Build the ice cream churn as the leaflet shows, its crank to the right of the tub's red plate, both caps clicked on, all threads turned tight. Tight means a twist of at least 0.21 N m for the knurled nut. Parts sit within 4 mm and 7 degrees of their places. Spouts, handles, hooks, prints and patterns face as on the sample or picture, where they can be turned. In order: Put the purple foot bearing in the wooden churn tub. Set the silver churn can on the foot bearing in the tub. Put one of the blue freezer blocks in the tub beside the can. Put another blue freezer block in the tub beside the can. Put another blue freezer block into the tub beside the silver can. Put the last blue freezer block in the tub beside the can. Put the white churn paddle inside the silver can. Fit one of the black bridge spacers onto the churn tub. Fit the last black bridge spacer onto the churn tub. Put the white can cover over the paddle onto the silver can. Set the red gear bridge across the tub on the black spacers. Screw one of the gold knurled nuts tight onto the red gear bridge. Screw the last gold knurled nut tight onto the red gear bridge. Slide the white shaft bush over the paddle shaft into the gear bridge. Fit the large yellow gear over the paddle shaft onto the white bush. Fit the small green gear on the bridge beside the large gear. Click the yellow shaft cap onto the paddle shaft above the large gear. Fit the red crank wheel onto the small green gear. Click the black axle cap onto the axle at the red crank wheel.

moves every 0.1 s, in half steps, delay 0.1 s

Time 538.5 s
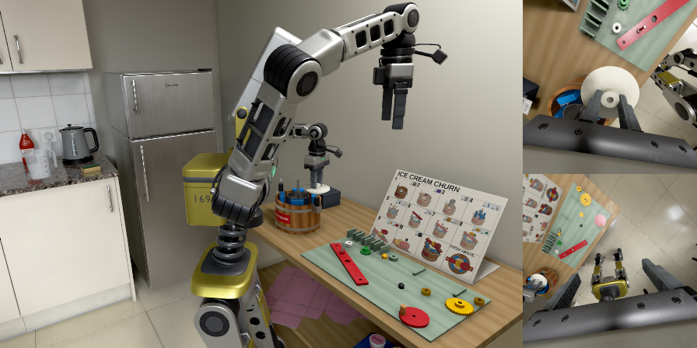C518 R572540456500600500487500401110e513509422 L549623590500600499435499424029e486572620

L461482597
L461488595e442502481
L462494591
L469502578
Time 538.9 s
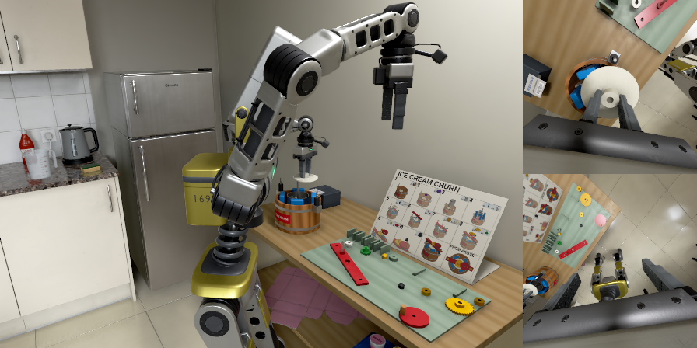C518 R572540456500600500487500401110e513509422 L541620611500600499435500424029e470571615

L476510560
L487514537
L494514518
L497508506
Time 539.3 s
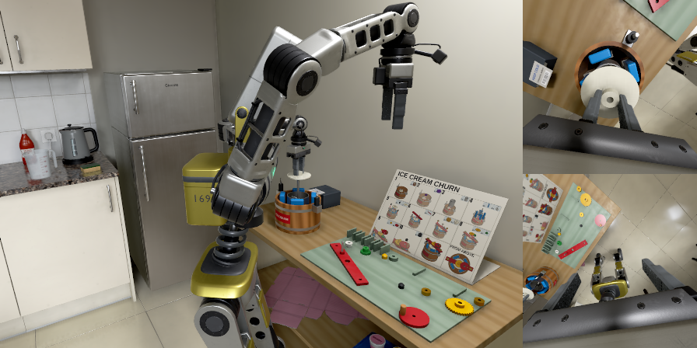C518 R572540456500600500487500401110e513509422 L536622623500600500435500424029e465570613

hold
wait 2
L500502498
L500504498
L498508500
